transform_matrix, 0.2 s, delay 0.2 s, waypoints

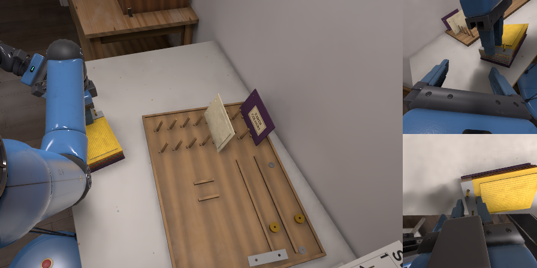R 442 97 63, 0 1 -100, -51 -86 -1, 32. L 494 192 82, 26 -89 -37, -87 -5 -49, 94. Base. Camera 92 -386 758, 56 19 -81, 46 -88 11
right matrix: 0.862 -0.507 0.000 0.442 -0.507 -0.862 0.010 0.097 -0.005 -0.008 -1.000 0.063; gripper: 0.032
left matrix: -0.419 -0.869 0.262 0.494 -0.447 -0.054 -0.893 0.192 0.790 -0.492 -0.366 0.082; gripper: 0.094
base: 0.000 0.000 0.000

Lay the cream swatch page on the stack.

right matrix: 0.912 -0.410 0.015 0.462 -0.409 -0.906 0.108 0.082 -0.031 -0.105 -0.994 0.094
left matrix: -0.415 -0.871 0.261 0.493 -0.445 -0.055 -0.894 0.191 0.793 -0.487 -0.365 0.082
